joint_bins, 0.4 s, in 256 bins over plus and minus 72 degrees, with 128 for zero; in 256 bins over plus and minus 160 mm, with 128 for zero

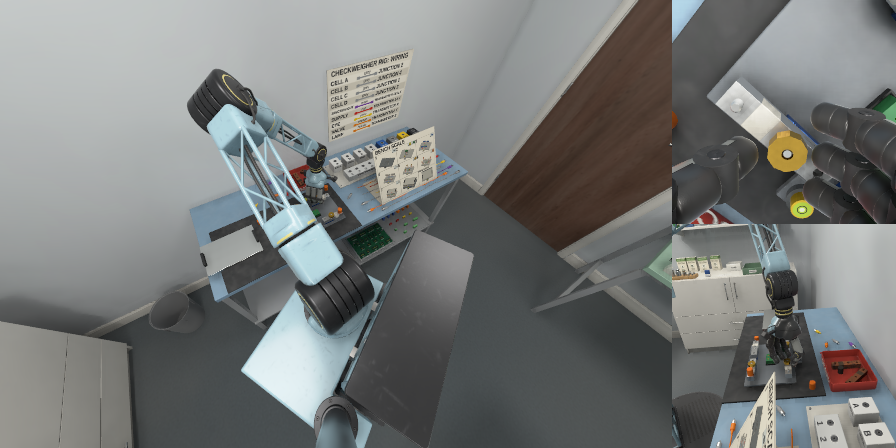R joints 21 60 -42 105 61 41 159, 453 -512 84, 0 -1 -100, -20 98 -1, 38, tips 0 -31 175, 30 27 178, 0 30 178, -30 26 178. Torso joints 627. Base. Camera -24 140 968, 28 -50 -82, -87 -49 0

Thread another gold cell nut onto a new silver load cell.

126 125 126 130 126 129 128 63 128 128 128 128 129 128 128 128 128 128 129 128 128 128 128 128
